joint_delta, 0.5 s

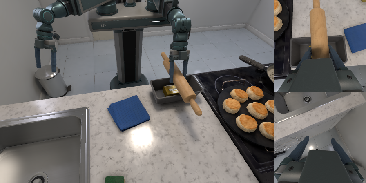R joints 44 4 15 8 -61 -16, 455 -522 113, 43 -25 -87, -50 -87 1, 80. L joints -6 38 59 1 -59 9, 667 105 115, 51 -6 -86, 3 -100 9, 55. Torso joints 741. Camera 1111 -200 607, -63 15 -76, 21 98 2

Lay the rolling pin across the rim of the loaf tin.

R500500500500501500500 L505499499503500490490 T498
